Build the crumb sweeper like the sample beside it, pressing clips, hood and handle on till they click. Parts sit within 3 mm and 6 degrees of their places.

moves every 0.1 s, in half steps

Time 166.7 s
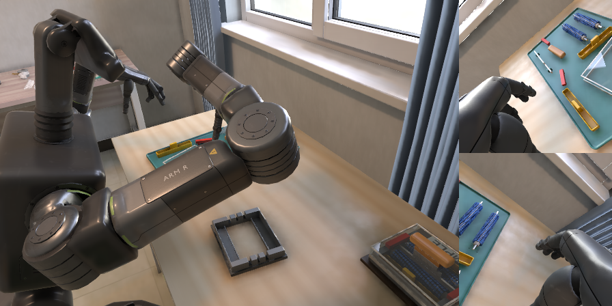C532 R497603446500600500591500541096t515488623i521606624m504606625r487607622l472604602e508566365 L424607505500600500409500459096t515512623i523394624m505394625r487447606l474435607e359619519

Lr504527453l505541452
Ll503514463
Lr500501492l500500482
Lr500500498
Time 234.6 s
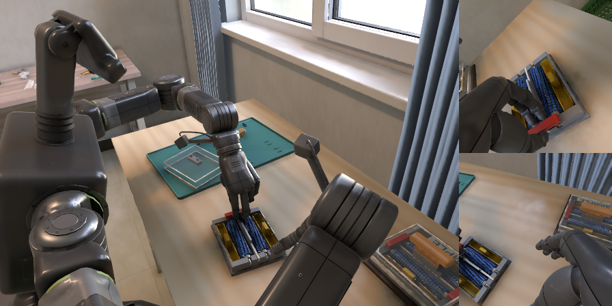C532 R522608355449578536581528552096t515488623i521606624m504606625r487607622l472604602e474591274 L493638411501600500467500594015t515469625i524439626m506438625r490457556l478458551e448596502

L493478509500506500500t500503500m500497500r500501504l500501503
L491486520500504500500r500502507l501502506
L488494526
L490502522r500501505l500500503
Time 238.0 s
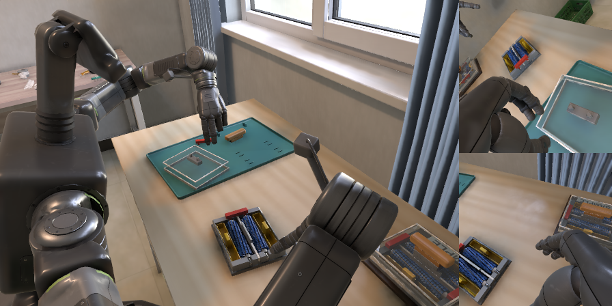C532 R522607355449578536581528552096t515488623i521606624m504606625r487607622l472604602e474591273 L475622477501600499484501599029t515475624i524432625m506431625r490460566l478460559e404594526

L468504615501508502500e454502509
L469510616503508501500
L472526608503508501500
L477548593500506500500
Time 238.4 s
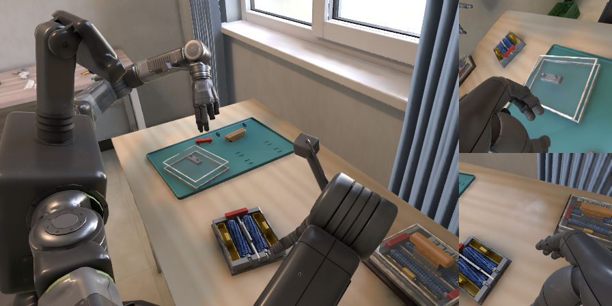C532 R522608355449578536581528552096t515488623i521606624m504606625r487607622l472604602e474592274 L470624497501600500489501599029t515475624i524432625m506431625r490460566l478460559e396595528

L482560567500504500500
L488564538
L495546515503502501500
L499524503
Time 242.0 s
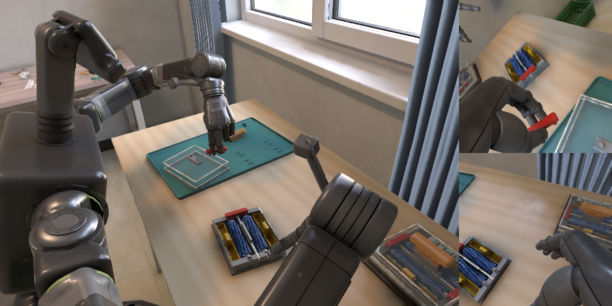C532 R522608355449578536581528552096t515488623i521606624m504606625r487607622l472604602e474592274 L482622455500600500483500599007t515464624i524442625m507442625r490457556l478458550e418594522

L529498385499494498500e579490460
L529496385499494498500e580488454
L529496385e580488447
L528500387499494498500e579488441
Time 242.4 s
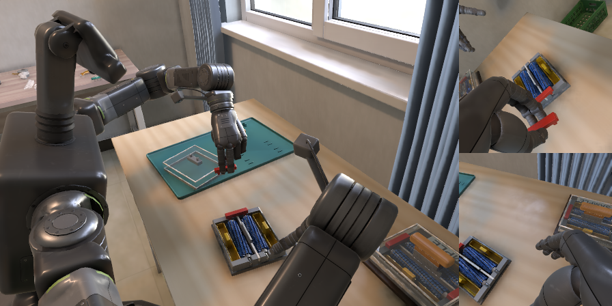C532 R522608355449578536581528552096t515488623i521606624m504606625r487607622l472604602e474592274 L488622431500600500480500598007t515464624i524442625m507442625r490457556l478458550e434591513

L529498389499494498500e576486436
L528498387499494498500e574484430
L529498385e572484422
L528496387499496498500e566484416
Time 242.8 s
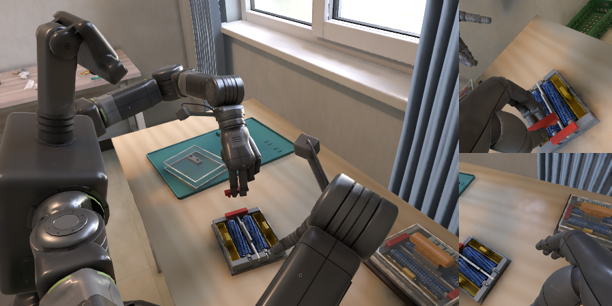C532 R522608355449578536581528552096t515488623i521606624m504606625r487607622l472604602e474592274 L495622409500600500477500597007t515464624i524442625m507442625r490457556l478458550e450588499

L528500387499494498500e560486413
L528506387499494498500e555490409
L527518393499496498500e549498407
L525534406500496500500e540510415
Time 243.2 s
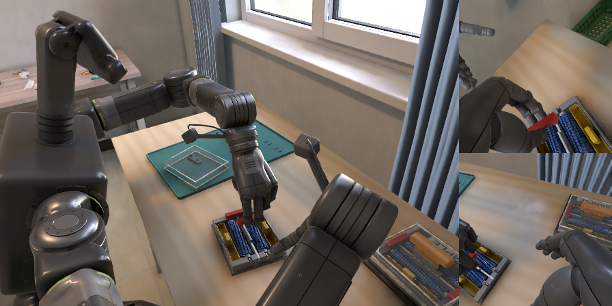C532 R522608355449578536581528552096t515488623i521606624m504606625r487607622l472604602e474592274 L501625386500600501473499596007t515464624i524442625m507442625r490457556l478458550e461585481

L517546431e527522437
L509554460499498498500e514530466
L502544485e504526488
hold
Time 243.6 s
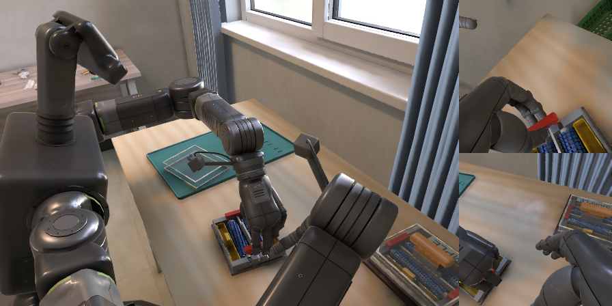C532 R522607355449578536581528552096t515488623i521606624m504606625r487607622l472604602e474592274 L503634379500600500472500596007t515464624i524442625m507442625r490457556l478458550e465590473

L498504501
hold
hold
L498502504501498502500
L498506504
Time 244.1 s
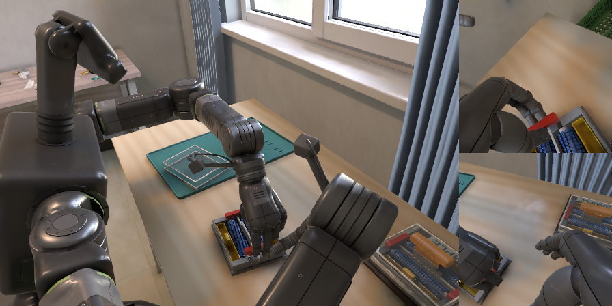C532 R522608355449578536581528552096t515488623i521606624m504606625r487607622l472604602e474592274 L503635379500600501471499596007t515464624i524442625m507442625r490457556l478458550e465590473

L499510503503498501500
L498508501
L497508499
L496510500
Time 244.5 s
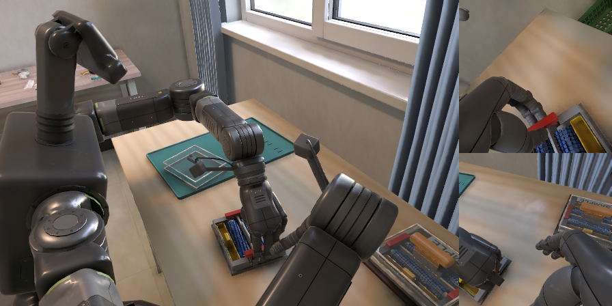C532 R522608355449578536581528552096t515488623i521606624m504606625r487607622l472604602e474592274 L503637379499600502471498596007t515464624i524442625m507442625r490457556l478458550e465591472

L497512502
L498510501
L498504501
L498500501
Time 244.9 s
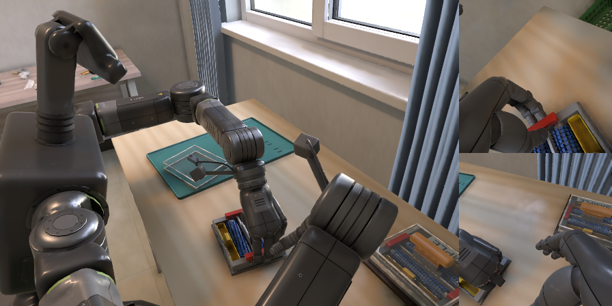C532 R522608355449578536581528552096t515488623i521606624m504606625r487607622l472604602e474592274 L503639379499600502471498596007t515464624i524442625m507442625r490457556l478458550e465592472

hold
hold
Lt501487496
L498500501t501494498i499503499m500503499
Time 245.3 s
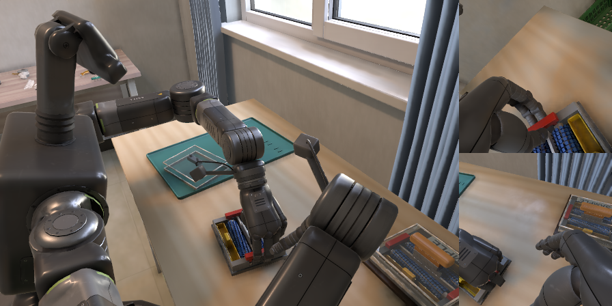C532 R522608355449578536581528552096t515488623i521606624m504606625r487607622l472604602e474592274 L503639379499600502471498596008t515464624i524442625m507442625r490457556l478458550e465592473

Lt500501500i500499500m500499500
hold
Lt500501500i500498500m500498500
L498494501t500502500i500498500m500498500
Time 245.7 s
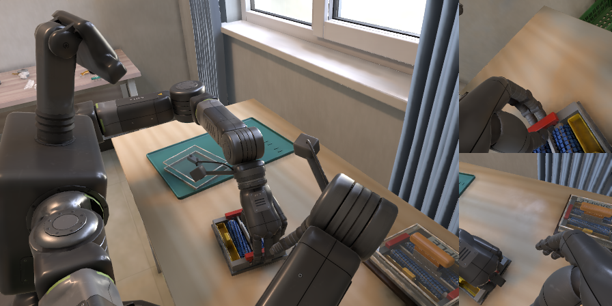C532 R522608355449578536581528552096t515488623i521606624m504606625r487607622l472604602e474592274 L503639379499600502471498596011t516466624i524440626m507440626r490457556l478458550e465592473

L497486502497498499500t500504500i500497500m500497500
L497478502t500505500i500496500m500496500r500500503l500501501
L495476508496498498500r500502506l501502505
L491484520r500501504l500502504
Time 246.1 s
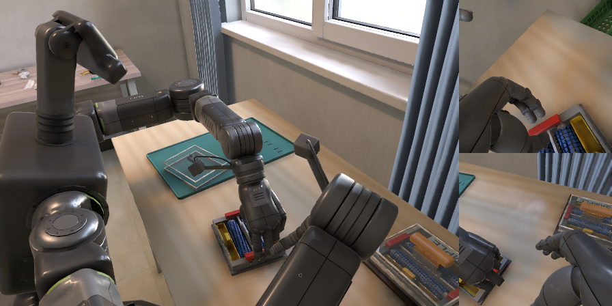C532 R522608355449578536581528552096t515488623i521606624m504606625r487607622l472604602e474592274 L503636380500600500470500595020t515471625i524436626m507436626r490458560l479459554e465591474

L489494528r500502505l500502505
L490500522r500501504l500500503
L495504510r500502503l500499503
L497510502r500500502l501500502
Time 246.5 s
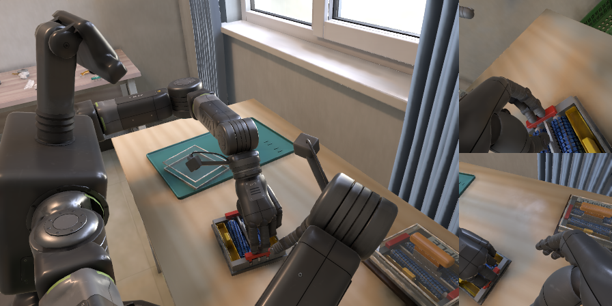C532 R522608355449578536581528552096t515488623i521606624m504606625r487607622l472604602e474592274 L502636383500600499470501595020t515471624i524436625m507436625r490460565l478460558e463592478

L497514499r500500502e501502497
L498520501m499499500
L498526504l500501501
L498528504i500498501
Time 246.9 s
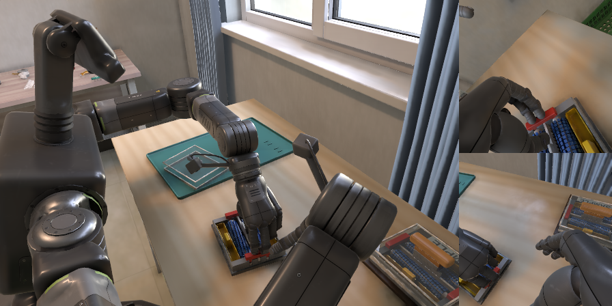C532 R522607355449578536581528552096t515488623i521606624m504606625r487607622l472604602e474591274 L502637383501600498470503595018t515471624i524438624m506437624r490460566l479461559e463592478

L499534505i500497501
L497536507i500496502m500497502
L497538507i500494502
L498538508i500493503m501495503
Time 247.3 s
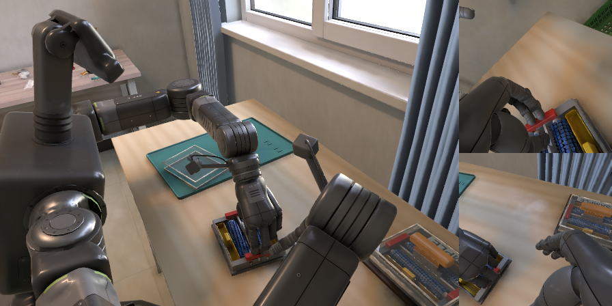C532 R522608355449578536581528552096t515488623i521606624m504606625r487607622l472604602e474591274 L502637382501600496470504595017t515471625i523440623m506439624r490460566l478461560e463593478

Li500492503m501494503
Li501491504m501493503
Li501490504m501493504
Li501489504m501492504
L498526508t500505500i501482503m501485503
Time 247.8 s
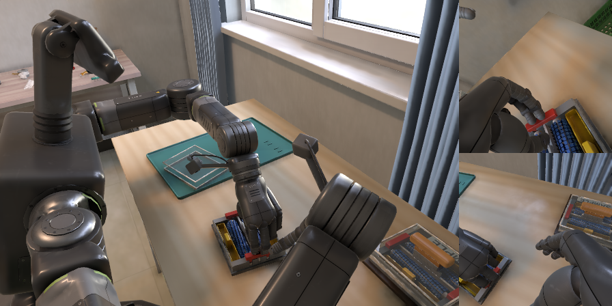C532 R522608355449578536581528552096t515488623i521606624m504606625r487607622l472604602e475591274 L502637382501600496470504595017t515471625i523440624m506438624r490460566l478461560e463593478

L498500508t500511500i500473503m501478503
L496470512507504503500t500515500i500466500m501470501
L491438520505510501500t499524500i499462497m500468498
L476422542502518499500t499522500i500487498m499485498e486464527
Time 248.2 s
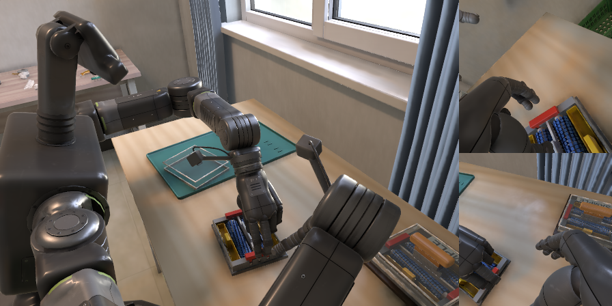C532 R523608355449578536581529552096t515488623i521606624m504606625r487607622l472604602e475592274 L502632385499600499472501596066t515487625i523404625m507407626r490460566l478461560e463590479

L462434572502526499500t500518499i500496500m499494499e474478553
L455458597500532500500t500516499i501497501m500495501e464502568
L453478608500536500500t500512499i501494500m500492501e456518575
L451490609500538500500e453526570
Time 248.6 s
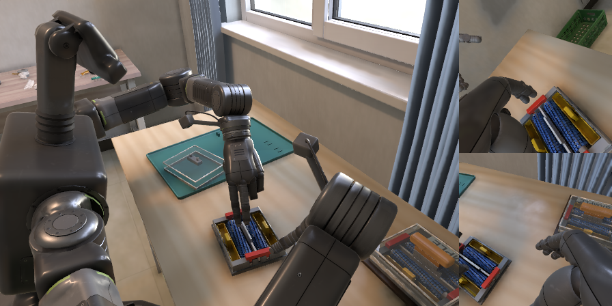C532 R522607355449578536581528552096t515488623i521606624m504606625r487607622l472604602e474592274 L494622402501600499493501600096t515510624i524396625m506396625r490460566l478461560e455589492

L450498607501540502500e454526563
L452500606501540502500e454524556
L453500605501542502500e454522551
L453500605501542502500e453520547
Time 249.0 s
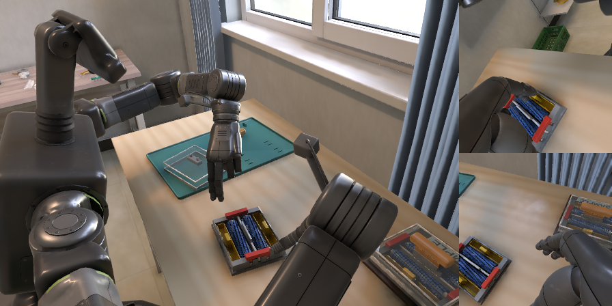C532 R522607355449578536581528552096t515488623i521606624m504606625r487607622l472604602e474591273 L484622423501600499520500598096t515512623i524394624m506393626r490460566l478461560e445593504

L452500603501540502500e454516544
L452502603501540502500e452514540
L453502608501540502500e451512539
L451500609501540502500e447508536
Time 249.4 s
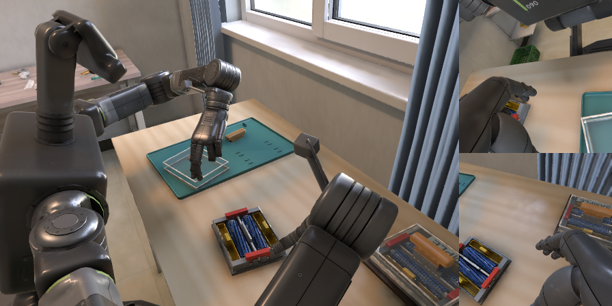C532 R522607355449578536581528552096t515488623i521606624m504606625r487607622l472604602e474591273 L475622443501600499546500589096t515512623i524394624m506393626r490460566l478461560e435596513

L449506610501538502500e446510535
L452514606501536502500e445512533
L455530599501532502500e442504532
L466542576501524502500e452500524
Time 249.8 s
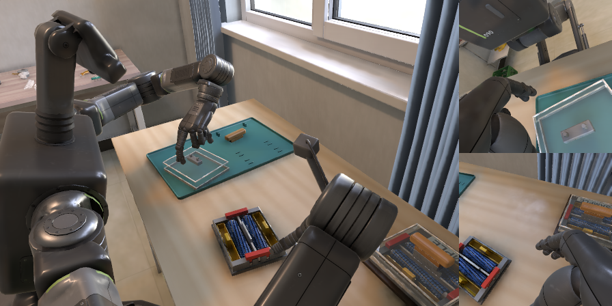C532 R522608355449578536581528552096t515488623i521606624m504606625r487607622l472604602e474592274 L466625464500600499566501575096t515512623i524394624m506393626r490460566l478461560e423597520

L478550548501516502500e469506514
L488542523501510502500
L495524508
L498506501502502499500
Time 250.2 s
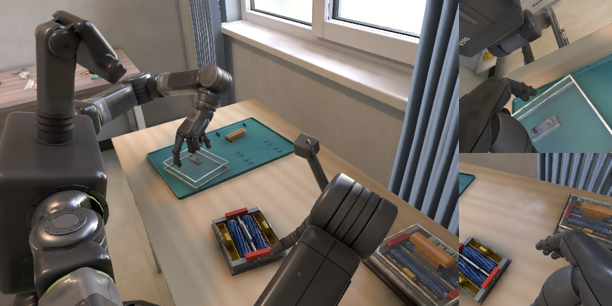C532 R522608355449578536581528552096t515488623i521606624m504606625r487607622l472604602e474592274 L463633470499600499572501570096t515512623i524394624m506393626r490460566l478461560e419599522

hold
hold
L498498501
Lt500503499i499496498m500499499r500500501
Lt500511495i499487493m499492495r499499514l501500505
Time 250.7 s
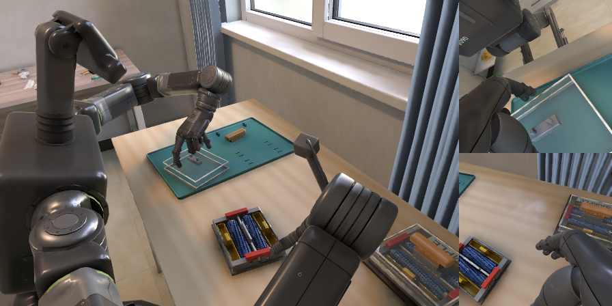C532 R522608355449578536581528552096t515488623i521606624m504606625r487607622l472604602e474592274 L463633470500600500572500569096t515514622i523394624m506393625r490460567l478461560e419599522

Lt498518490i498482488m499485490r497476541l499493530
Lt500519486i498481487m498485489r494435544l494459544
Lt500513489i498486488m498484488r498420522l489422522
Lt499506493i499492492m499490492r501437496l491428496
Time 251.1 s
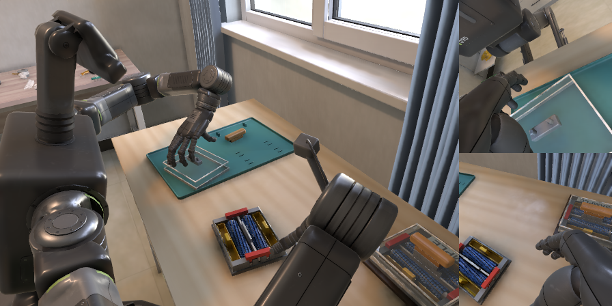C532 R522608355449578536581528552096t515488623i521606624m504606625r487607622l472604602e474592274 L463633470500600500572500569096t515535608i521372609m504373611r486388614l470401603e419599522

Ll497458479
Lt500501499r501489494l502488490
L498502501t502498502i500504503m500503503r500502502l504505504
L498520501t502496504i500505504m500505504r500504504l502505505
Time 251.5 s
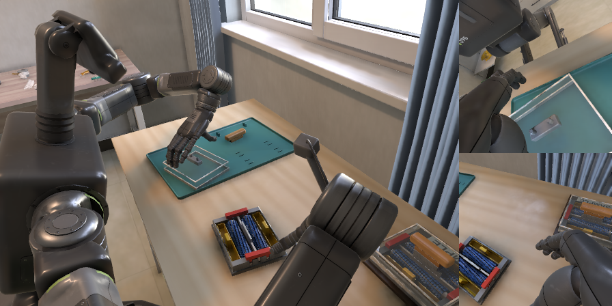C532 R522608355449578536581528552096t515488623i521606624m504606625r487607622l472604602e474592274 L463633470500600500572500569096t514535607i521371608m504371609r488372606l471380590e419599522

L498538501t501496504i500504504m500505504r500505504
L498546501t500496504i500504504m500505504r500505504l500503503
L498540501499500498500t500496503i500504504m500504504r500505504l500504504
L497524499t500496502i500506504m500505504r500504504l500505504
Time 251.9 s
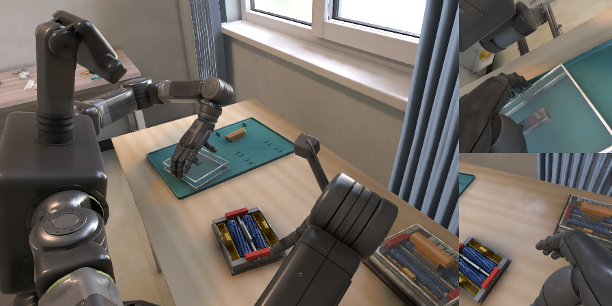C532 R522608355449578536581528552096t515488623i521606624m504606625r487607622l472604602e474592274 L463642470500600500572500569096t515529613i521378614m504378615r488379613l472387596e418603522

Lt500497502i500506504m500505504r500505504l500505504
Li500506504m500505504r500506504l500506504
Lt500503498i501500500m500505504r500506504l500508505
Li500499499m500506503r500501500l500506504
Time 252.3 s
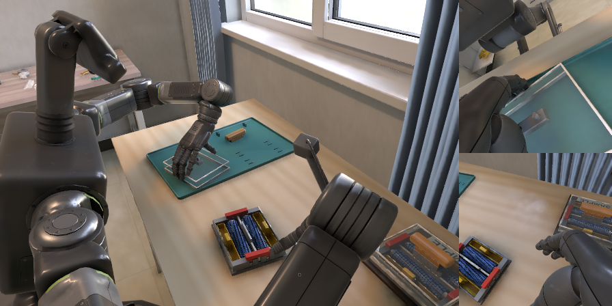C532 R522608355449578536581528552096t515488623i521606624m504606625r487607622l472604602e474592274 L463642470500600500572500569096t515530612i521382616m504384620r488385617l472396603e418603522

Lm500506504l500502502
L498500501m500501500r500501500l500499499
Lt500496503i500503502m500501500r500501500l500494496
Lt500492505i500506503m500502500
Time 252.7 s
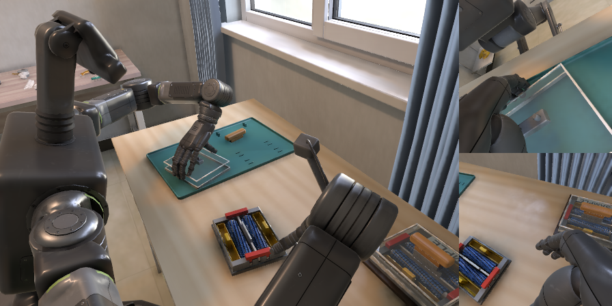C532 R522608355449578536581528552096t515488623i521606624m504606625r487607622l472604602e474592274 L463642470500600500572500569096t516530613i521382617m504386621r488385617l472396602e418603522

Lt499494503i500504502
Lt499495502i500505502m500507502l500498499
L498490501t498496502i500506503m500509502
L498476501t498496502i500507503r500502501
